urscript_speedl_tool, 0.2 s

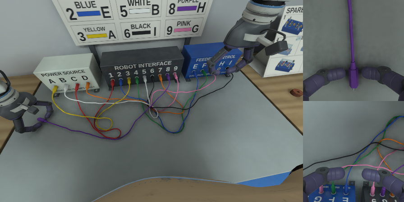R 221 239 284, 0 100 0, -98 0 -18, 23, tips 0 -20 130, 0 19 131. L -423 414 207, 0 100 0, -30 0 -96, 22, tips 0 20 130, 0 -19 131. Base. Camera 414, 0 80 60, 100 0 0

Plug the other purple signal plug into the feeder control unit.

speedl(in_tool([0.000, 0.000, 0.000, 0.00, 0.00, 0.00]), a=5) # right
rq_move(208) # right
set_thumb([0.000, 0.000, 0.000]) # right
set_index([0.000, 0.000, 0.000]) # right
speedl(in_tool([0.001, -0.005, -0.003, 0.00, 0.00, 0.00]), a=5) # left
rq_move(209) # left
set_thumb([0.000, 0.000, 0.000]) # left
set_index([0.000, 0.000, 0.000]) # left
set_base([0.000, 0.000, 0.00])
